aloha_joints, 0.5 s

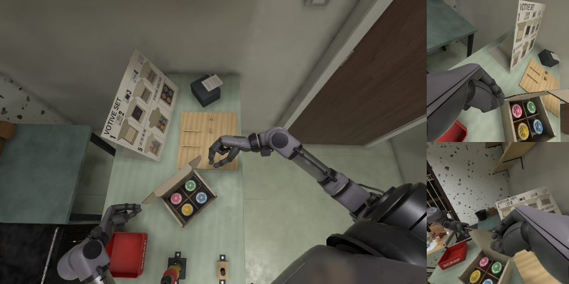R joints -20 27 121 87 -52 -6, 351 -150 256, -11 84 -53, 94 26 21, 4, tips 15 37 124, 21 55 126, 5 55 125, -11 40 66, -27 38 59. L joints -7 10 106 48 -73 32, 402 161 159, -22 -80 -56, -90 -6 44, 0, tips 15 -41 124, 21 -51 125, 5 -49 125, -12 -41 60, -27 -38 54. Torso joints 643. Base. Camera 205 -34 930, 29 -22 -93, -60 -80 0
[-0.127, 0.169, 1.848, 0.830, -1.279, 0.558, 0.00, 0.015, -0.041, 0.124, 0.021, -0.051, 0.125, 0.005, -0.049, 0.125, -0.012, -0.041, 0.060, -0.027, -0.038, 0.054, -0.354, 0.473, 2.104, 1.519, -0.909, -0.111, 0.04, 0.015, 0.037, 0.124, 0.021, 0.055, 0.126, 0.005, 0.055, 0.125, -0.011, 0.040, 0.066, -0.027, 0.038, 0.059, 0.643, 0.000, 0.000, 0.000]

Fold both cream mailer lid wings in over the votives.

[-0.124, 0.172, 1.845, 0.834, -1.283, 0.560, 0.00, 0.016, -0.045, 0.123, 0.021, -0.049, 0.125, 0.005, -0.048, 0.125, -0.012, -0.041, 0.060, -0.027, -0.038, 0.055, -0.087, 0.266, 1.843, 1.010, -1.295, 0.418, 0.00, 0.016, 0.050, 0.121, 0.020, 0.046, 0.123, 0.005, 0.046, 0.123, -0.011, 0.040, 0.065, -0.027, 0.038, 0.059, 0.643, 0.000, 0.000, 0.000]
